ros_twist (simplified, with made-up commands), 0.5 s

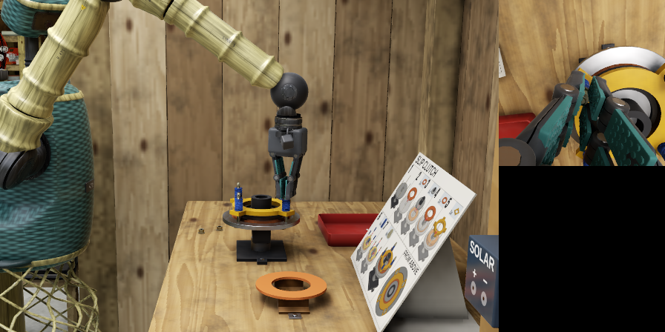R 771 -219 172, -1 -1 -100, -97 24 1, 8. Base. Camera 881 -1688 512, -13 97 -19, 99 14 1

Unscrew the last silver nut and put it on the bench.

twist: {linear: {x: 0.000, y: 0.000, z: 0.002}, angular: {x: 0.02, y: 0.00, z: 2.06}}
gripper: {position: 0.000}
cmd_vel: {linear: {x: 0.000, y: 0.000}, angular: {z: 0.000}}
